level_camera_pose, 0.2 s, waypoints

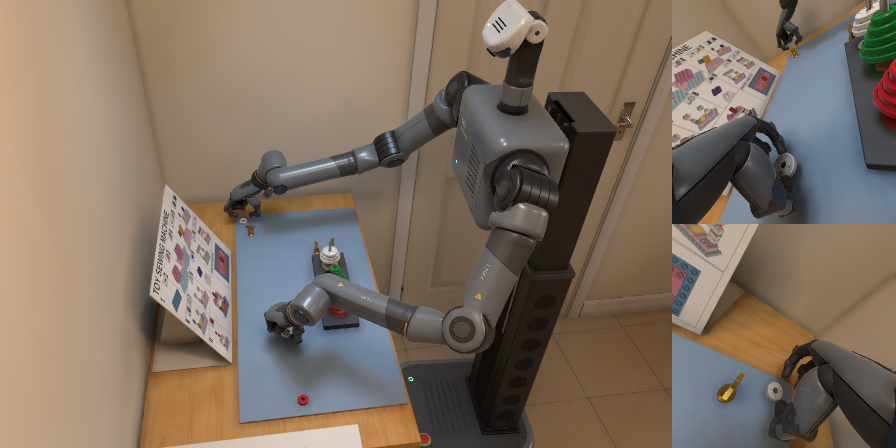R -272 1153 1470, 0 100 1, -99 0 11, 18, tips 17 22 108, 26 70 109, 6 44 75, -13 40 67. L -106 1156 989, 0 100 0, 72 0 -70, 16, tips 17 -23 108, 26 -68 109, 6 -44 68, -13 -40 60. Base. Camera 1181, 1 63 78, 100 -2 0
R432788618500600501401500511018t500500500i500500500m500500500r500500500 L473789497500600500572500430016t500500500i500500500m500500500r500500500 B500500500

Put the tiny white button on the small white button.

Ri500500501 L476782502500600500572500430002t501498499i500505499m500500497r500500499
